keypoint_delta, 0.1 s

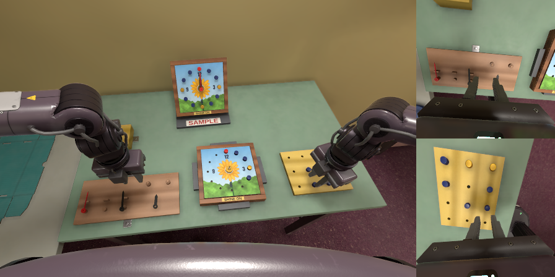R 335 592 246, 0 100 0, 31 0 -95, 24. L -217 546 227, 0 100 0, 99 0 10, 32. Base. Head 0 56. Camera 658, 0 83 56, 100 0 0

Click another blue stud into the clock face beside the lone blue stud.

R516518499500499501500499501 L500500500 B500500500
